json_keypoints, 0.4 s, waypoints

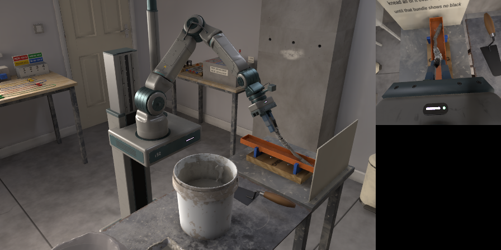R 556 220 1008, 61 -1 -79, -1 -100 0, 12. Base. Camera 1146 -819 1567, -65 63 -42, 70 71 -2
{"arm": {"points": [482.9, 221.2, 1103.7, 556.0, 236.2, 1008.4, 555.5, 203.7, 1008.4]}, "base": [0.0, 0.0, 0.000]}

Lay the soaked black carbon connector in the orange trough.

{"arm": {"points": [429.1, 222.2, 1058.1, 514.0, 235.7, 973.1, 513.6, 206.1, 973.2]}}
